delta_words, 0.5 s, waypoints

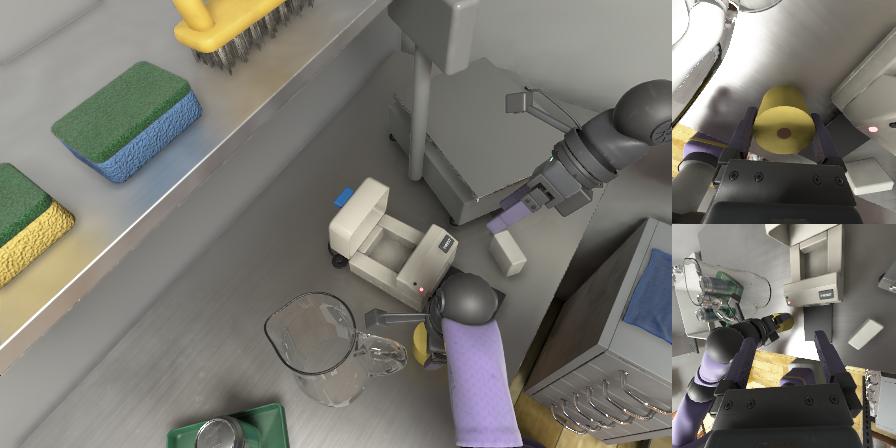R 163 444 286, -65 75 -11, 47 51 72, 68. L 72 627 177, -14 99 2, 15 0 99, 59. Camera 678, -10 84 54, 99 12 0

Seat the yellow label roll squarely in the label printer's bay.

R right 0 L right 12 up 54 away 11 tipaway 8 ccw 6 tipright 9 close 6
